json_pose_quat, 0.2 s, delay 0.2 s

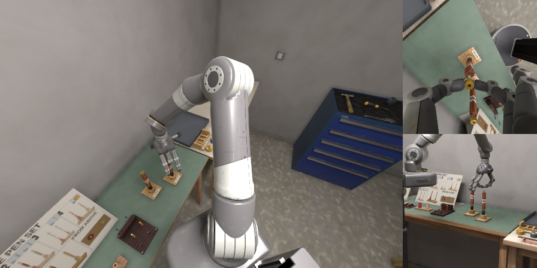R 549 43 1105, 1 0 -100, -100 0 -1, 16, tips 0 -22 157, 30 98 175, 0 18 160, -30 94 176. Base. Camera 10 118 1834, 60 -33 -73, -48 -88 0
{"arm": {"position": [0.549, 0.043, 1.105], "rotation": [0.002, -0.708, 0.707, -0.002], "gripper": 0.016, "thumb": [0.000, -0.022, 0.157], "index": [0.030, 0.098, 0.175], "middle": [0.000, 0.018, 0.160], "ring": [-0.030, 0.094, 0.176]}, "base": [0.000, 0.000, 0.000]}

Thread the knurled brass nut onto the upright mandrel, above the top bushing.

{"arm": {"position": [0.550, 0.043, 1.093], "rotation": [0.002, -0.708, 0.706, -0.001], "gripper": 0.001, "thumb": [0.000, -0.018, 0.156], "index": [0.030, 0.098, 0.176], "middle": [0.000, 0.009, 0.156], "ring": [-0.030, 0.095, 0.176]}, "base": [0.000, 0.000, 0.001]}
